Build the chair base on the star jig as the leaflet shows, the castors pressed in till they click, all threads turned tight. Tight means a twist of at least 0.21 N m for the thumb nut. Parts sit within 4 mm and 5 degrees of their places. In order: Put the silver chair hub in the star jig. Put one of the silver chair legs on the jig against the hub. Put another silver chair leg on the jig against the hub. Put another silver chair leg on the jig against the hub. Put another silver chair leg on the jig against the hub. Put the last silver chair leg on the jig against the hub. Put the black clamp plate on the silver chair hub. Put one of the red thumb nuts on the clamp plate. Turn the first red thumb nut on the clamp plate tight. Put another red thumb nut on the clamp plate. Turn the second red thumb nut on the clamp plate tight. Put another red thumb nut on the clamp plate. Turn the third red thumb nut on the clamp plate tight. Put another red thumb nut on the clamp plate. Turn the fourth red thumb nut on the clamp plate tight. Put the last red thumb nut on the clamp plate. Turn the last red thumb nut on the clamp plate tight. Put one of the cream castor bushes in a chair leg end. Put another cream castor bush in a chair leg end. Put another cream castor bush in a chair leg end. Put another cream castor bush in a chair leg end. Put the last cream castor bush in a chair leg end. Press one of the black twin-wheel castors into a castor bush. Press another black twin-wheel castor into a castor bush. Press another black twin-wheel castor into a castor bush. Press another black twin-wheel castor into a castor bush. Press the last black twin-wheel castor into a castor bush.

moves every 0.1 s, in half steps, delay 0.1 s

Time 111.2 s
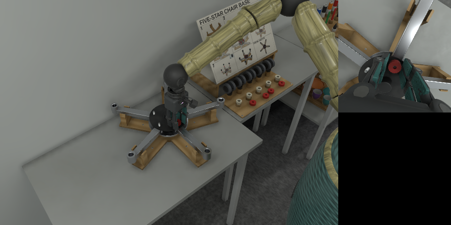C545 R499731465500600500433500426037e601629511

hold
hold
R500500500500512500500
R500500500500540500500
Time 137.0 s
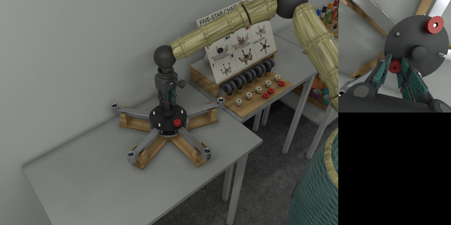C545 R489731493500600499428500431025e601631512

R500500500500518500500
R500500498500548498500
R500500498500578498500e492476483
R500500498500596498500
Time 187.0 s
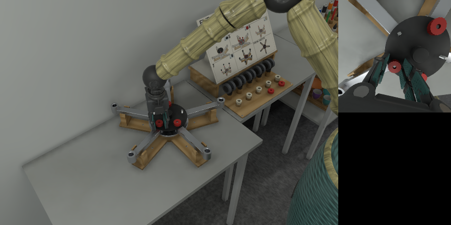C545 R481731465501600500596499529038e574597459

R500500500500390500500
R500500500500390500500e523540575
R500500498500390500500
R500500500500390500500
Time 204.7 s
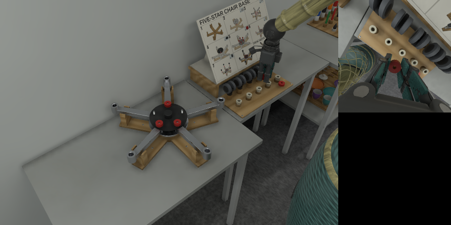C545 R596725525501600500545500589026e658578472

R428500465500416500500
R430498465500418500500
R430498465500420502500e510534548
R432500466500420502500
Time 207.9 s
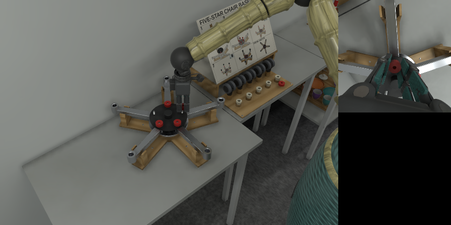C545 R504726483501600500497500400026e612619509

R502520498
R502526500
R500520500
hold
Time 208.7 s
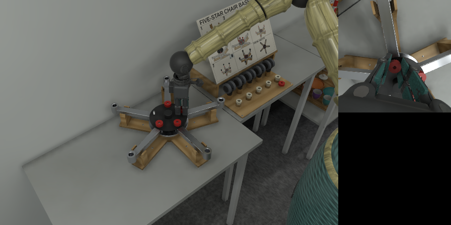C545 R504730483500600500480500402026e609620508

R500506500500604500500
R502506500500610500500e481456457
R502506500500614500500
R500506500500616500500
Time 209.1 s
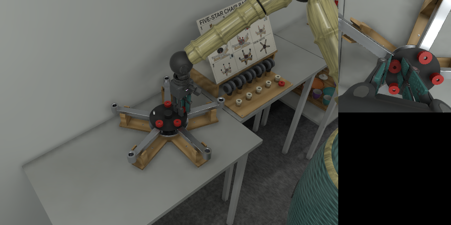C545 R504730483500600500416500445026e606611500

R500506498500616500500
R500506498500616500500
R500506498500616500500
R500506498500616500500e464460429
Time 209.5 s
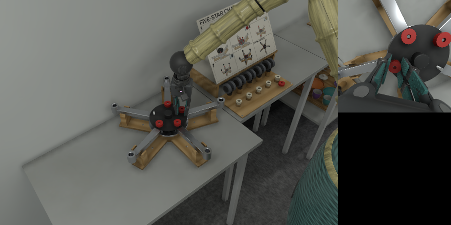C545 R504730483500600500404500529026e600600486

R500506498500616500500
R500506498500616500500
R500506498500616500500
R500506498500616500500
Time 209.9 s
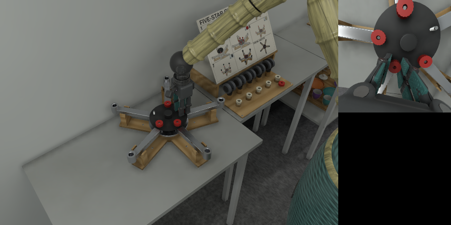C545 R504730483500600500461500592026e592591470

R500506498500616500500
R500506498500616498500
R500506498500616498500
R500506498500616500500
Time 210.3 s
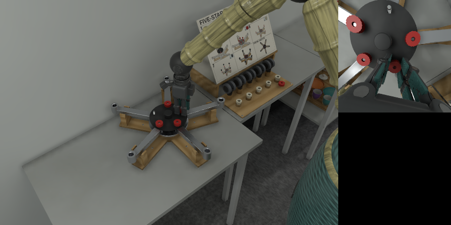C545 R504730483500600500545500589026e583586451

R500506498500616500500
R500506498500616498500
R500508498500614498500
R500506498500606500500e459516437
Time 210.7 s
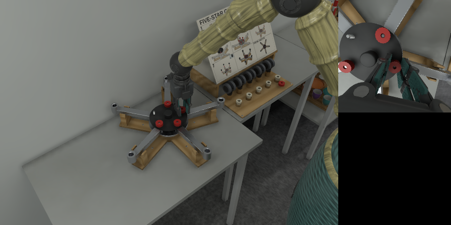C545 R504730483500600500597500523026e573586433

R500506498500596500500e478512467
R500506498500590500500e489508489
R500506498498588500500e494504497
R500506498498588500500e499502508
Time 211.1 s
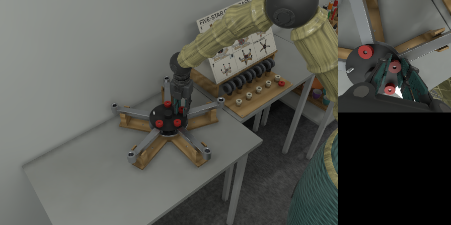C545 R504730483500600500588500453026e568588424

R500506498500586500500e501500512
R500506498498582500500e501502508
R500506498498558500500e496504502
R500506498500524500500
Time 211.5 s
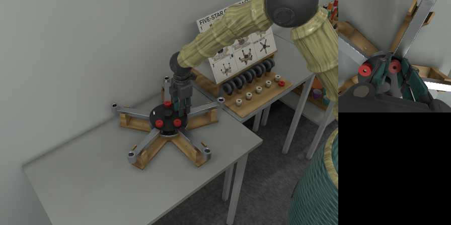C545 R504730483500600500545500411026e568588424

hold
hold
R500506498500500500511
hold
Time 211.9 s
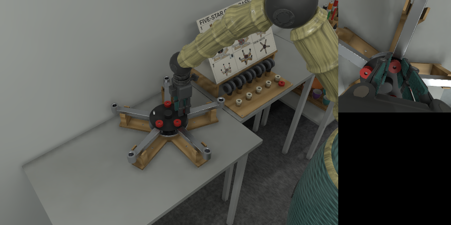C545 R504730483500600500540500408026e567588423

hold
hold
R500498500500490500500
R500500500500456500500
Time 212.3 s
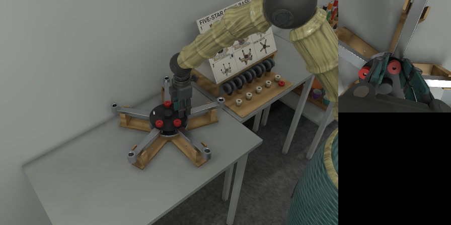C545 R504731483500600500541500409037e567588424

R500500500500422500500e535488563
R502498500498402500500
R502498500500392500500
R500500500500390500500
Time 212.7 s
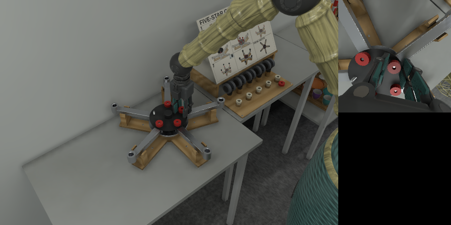C545 R504731483500600500586499449037e574586435

R498498500500390500500e544504586
R498498502500390500500
R500500500500390500500
R500500498500392500500e544518584
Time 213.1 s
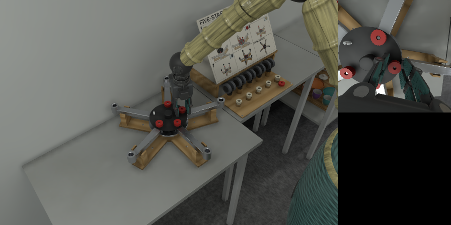C545 R504731483500600500592500540037e585587457

R500498498500390500500
R502498502500390500500
R500500500500390500500
R498500498500392500500e537540581
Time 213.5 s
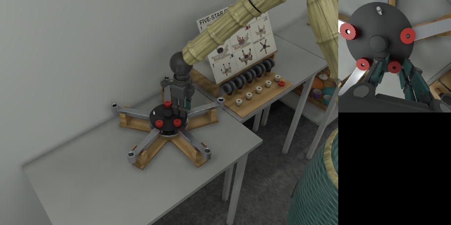C545 R504731483500600500531500595037e594593475

R500500500500390500500
R502500500498390500500
R500500500500390500500
R500500500500390500500e527548564
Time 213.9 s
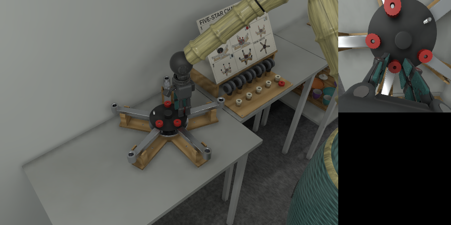C545 R504731483500600500458501591037e600600487

R500500498500392500500
R500500500500392500500e524552555
R500500498500390500500
R500500500500390500500
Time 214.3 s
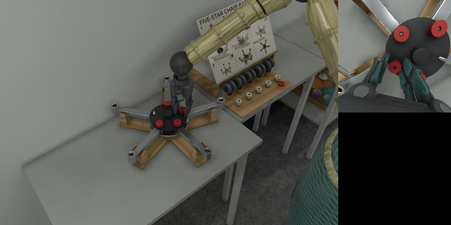C545 R504731483500600500405500530037e606611500

R500500500500388500500e517548542
R500500500500392500500
R500500500500402500500e512540532
R500500498500426500500
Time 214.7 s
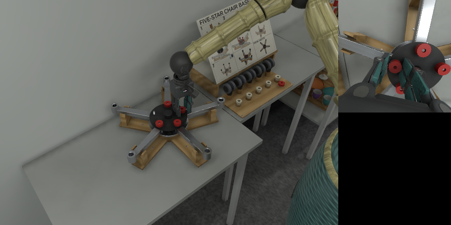C545 R504731483501600500413500450037e610621509

R500500498500454500479
R500498498500478500500
hold
R500500500
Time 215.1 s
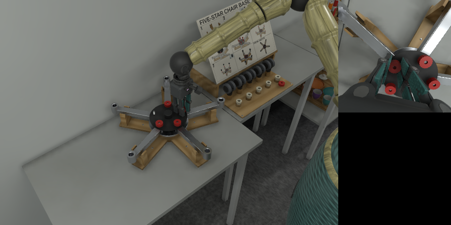C545 R504730483500600500433500426025e611625512

R500500500500508500500
R500500500500536500500
R500500500500568500500e494478483
R500500500500590500500
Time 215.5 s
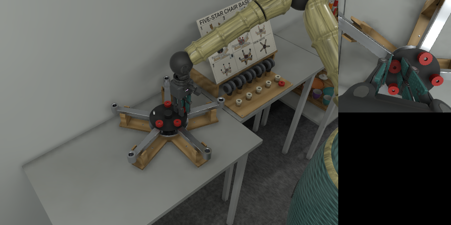C545 R504730483500600500420500440024e610624511

R500500500500602500500e489462471
R500500500500608500500
R500500500500608500500
R500500500500608500500e483454458
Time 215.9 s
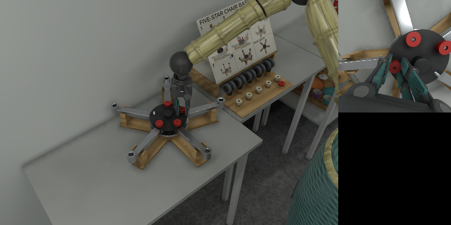C545 R504730483500600500401500513024e608616505

R500500500500610500500
R500500500500610500500
R500500500500610500500e475454443
R500500500500608498500
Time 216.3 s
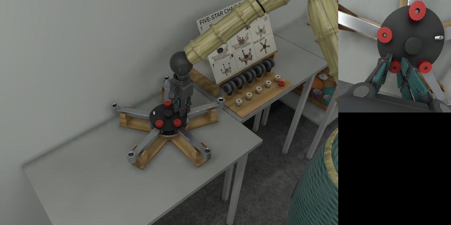C545 R504730483500600500443500582024e603605494

R500500500500608498500
R500500498500606498500e468460432
R500500498500608498500
R500502498500608500500
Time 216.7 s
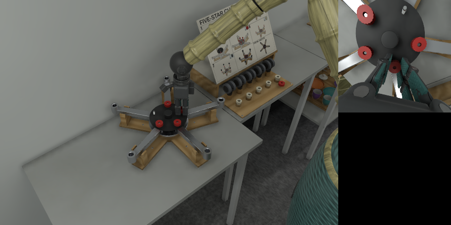C545 R504730483500600500521500598024e597596480

R500502498500610498500e461470425
R500502498500608498500
R500502498500608500500
R500502498500608498500
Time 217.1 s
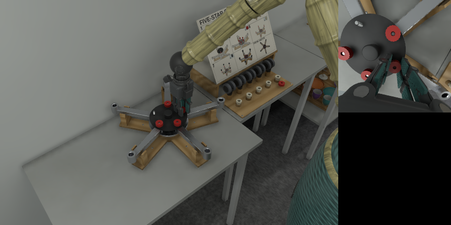C545 R504730483500600500587500550024e589589463

R500502498500608498500
R500502498500608500500e459494423
R500502498500608498500
R500502498500608498500
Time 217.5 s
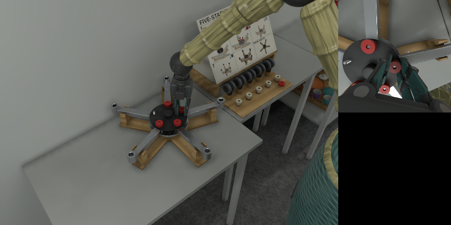C545 R504730483500600500595500470024e580586445

R500502498500604500500
R500502498500594498500e459510435
R500502498500574498500
R500502498500540500500
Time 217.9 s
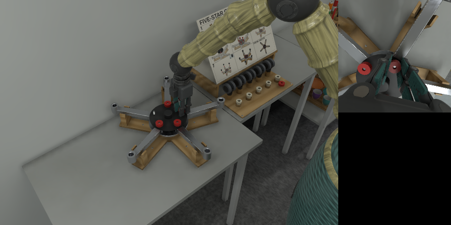C545 R504730483500600500549500413024e570587429

hold
hold
R500502498500498500513
hold
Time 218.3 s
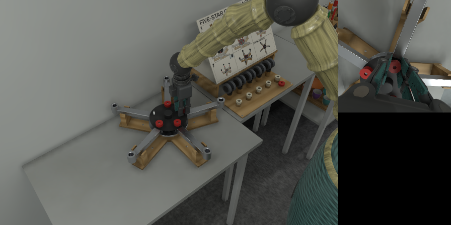C545 R504730483500600500539500408025e568588425

hold
hold
R500500500500492500500
R500500500500460500500
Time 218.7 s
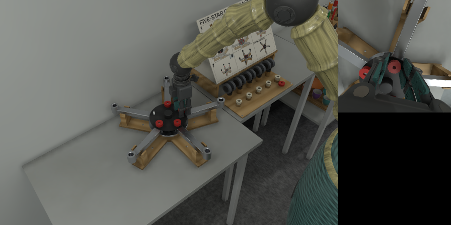C545 R504731483500600500540500408038e568588425

R500500500500424500500
R502498500500402500500
R500498500500392500500
R500498500500390500500e546500586
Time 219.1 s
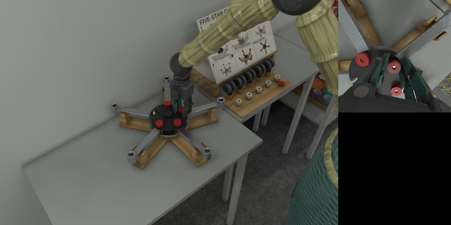C545 R504731483500600500590500456038e576586440

R500500500500392500500
R500500500500390500500
R498498498500390500500
R498500498500390500500e542520588
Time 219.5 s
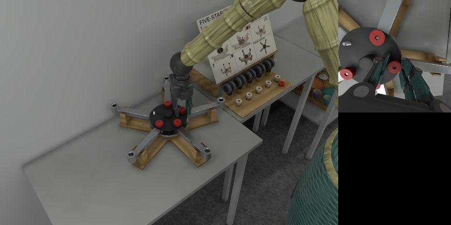C545 R504731483500600500596500528038e584587453

R500500500500390500500
R502500502500390500500
R502500500500390498500
R500500498500390500500e539542581
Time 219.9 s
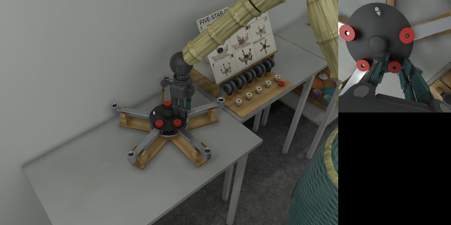C545 R504731483500600500543500590038e593591471

R498500500500390500500
R500500502500390500500
R500498500500390500500e532548572
R500500498500390500500
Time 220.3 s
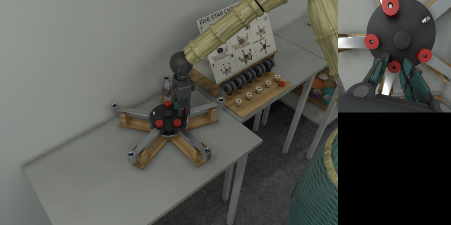C545 R504730483500600500451500587038e602603491

R500502500500390500500
R500500500500392500500e522552553
R500500498500390500500
R500500498500388500500
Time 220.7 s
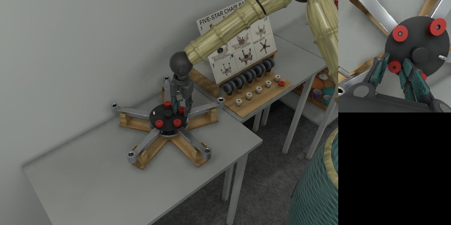C545 R504730483500600500405500532038e606611501

R500500498500390500500e515548540
R500500498500392498500
R500500500500398500500
R500500500500424500500e509532523
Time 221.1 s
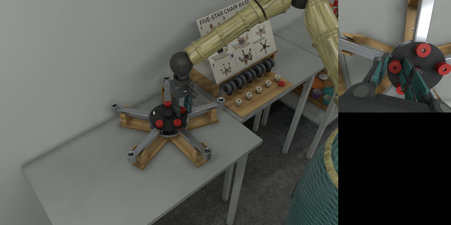C545 R504731483500600500417500444038e610623511

R500500500500450500479
R500500500500476500500
hold
hold
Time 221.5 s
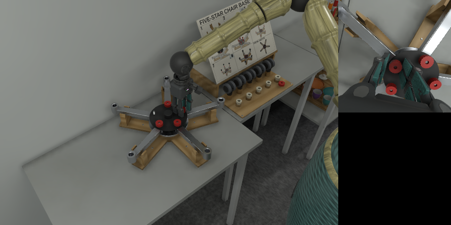C545 R504731483500600500432500426038e611626513

hold
hold
R500500500
hold
